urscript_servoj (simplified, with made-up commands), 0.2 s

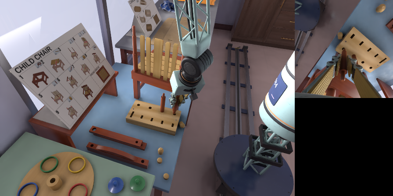R joints -22 60 136 48 -27 37, 557 96 140, 18 -28 -94, 86 50 1, 22. Torso joints 226. Base. Camera 479 778 819, 24 -68 -70, -94 -33 0
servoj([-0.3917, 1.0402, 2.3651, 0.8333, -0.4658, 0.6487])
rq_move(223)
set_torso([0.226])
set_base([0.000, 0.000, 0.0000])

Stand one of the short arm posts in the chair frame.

servoj([-0.3858, 0.9550, 2.3968, 0.7948, -0.4363, 0.6859])
rq_move(238)
set_base([0.000, 0.000, 0.0001])
